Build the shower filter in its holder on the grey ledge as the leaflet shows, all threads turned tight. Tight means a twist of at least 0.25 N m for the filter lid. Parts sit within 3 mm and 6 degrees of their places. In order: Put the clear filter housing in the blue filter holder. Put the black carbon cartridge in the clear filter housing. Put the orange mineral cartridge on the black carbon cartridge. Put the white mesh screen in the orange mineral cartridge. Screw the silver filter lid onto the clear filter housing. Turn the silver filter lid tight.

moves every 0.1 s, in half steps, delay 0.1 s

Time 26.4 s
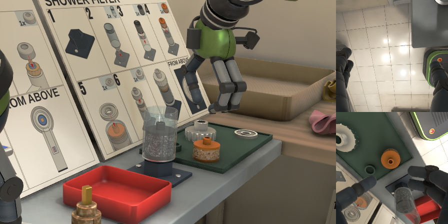C515 R520559474500600500551500414046t500468629i512531630m488531630e616494460 L461553336483599499565512575126t500575645i512426647m488426647e540486352

hold
R504502502
hold
hold
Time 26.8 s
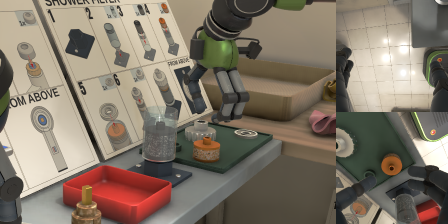C515 R522563475500600500551500414046t500468629i512531630m488531630e617494460 L461553336483599499565512575126t500575645i512426647m488426647e541486352

R500514500
R499530498
R499544498
R501548497498500501500
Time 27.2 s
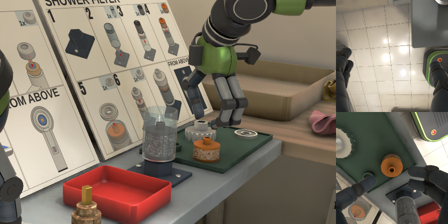C515 R521566475500600500551500414046t500468629i512531630m488531630e616494460 L461553336483599499565512575126t500575645i512426647m488426647e541486352

R501548497
R502542499
R503534501
R503524501500500500500
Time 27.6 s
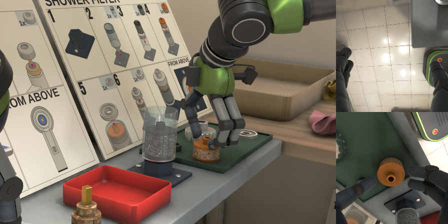C515 R521574475500600500551500414046t500468629i512531630m488531630e613493460 L461553336483599499565512575126t500575645i512426647m488426647e541486352

R503514501
hold
hold
hold
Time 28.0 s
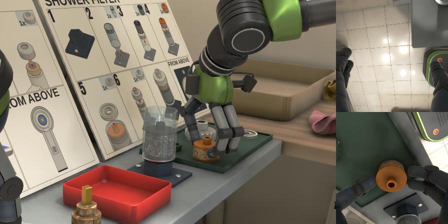C515 R521577475500600500551500414046t500468629i512531630m488531630e612492460 L461553336483599499565512575126t500575645i512426647m488426647e541486352

Rt500504500i500496500m500496500
Rt500505500i500495500m500495500
Rt500505500m500495500
Rt500499500i500500501m500495500
Rt500502499i500499500m500499500
Rt500507497i500495498m500497498
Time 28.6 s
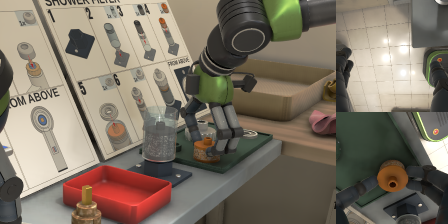C515 R521577475500600500551500414040t500471630i512528631m488527631e612492460 L461553336483599499565512575126t500575645i512426647m488426647e541486352

Rt500511495i500493497m500494497
Rt500511495i500492497
R503494501m500493498
R503476501t500509497
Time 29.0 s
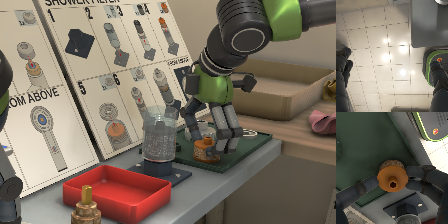C515 R521577475500600500551500414037t500473628i512528630m488527630e612492460 L461553336483599499565512575126t500575645i512426647m488426647e541486352

R502452499m500492498
R498420497
R491396489
R478386476500498500500
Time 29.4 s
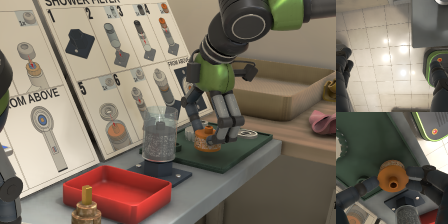C515 R521570475500600500551500414037t500473628i512528630m488527630e614493460 L461553336483599499565512575126t500575645i512426647m488426647e541486352

R462392460
R445418445
R434448435500498500500
R435476437
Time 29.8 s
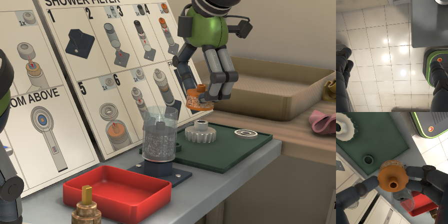C515 R515552469499600500552500414037t500473628i512528630m488527630e610492458 L461553336483599499565512575126t500575645i512426647m488426647e540486352

R441490443
R455496453
R467498464
R483498478
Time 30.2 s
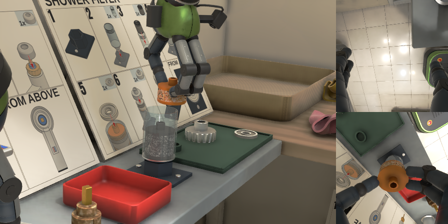C515 R503549458500600500552500415037t500473628i512528630m488527630e599487455 L461553336483599499565512575126t500575645i512426647m488426647e541486352

R495498492
hold
hold
R502502503497500499500
